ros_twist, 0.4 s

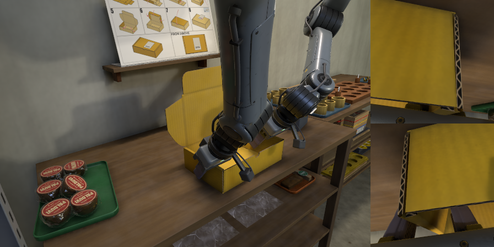R 272 41 36, 58 -21 -79, 30 95 -3, 47. L 339 283 24, 57 -13 -81, 26 97 2, 14. Base. Camera 2 729 390, 61 -70 -36, -77 -63 -7

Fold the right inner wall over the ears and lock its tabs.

right_twist: {linear: {x: 0.000, y: -0.001, z: 0.000}, angular: {x: 0.00, y: 0.00, z: 0.00}}
right_gripper: {position: 0.009}
left_twist: {linear: {x: 0.000, y: 0.000, z: 0.000}, angular: {x: 0.00, y: 0.00, z: 0.00}}
left_gripper: {position: 0.011}
cmd_vel: {linear: {x: 0.000, y: 0.000}, angular: {z: 0.000}}
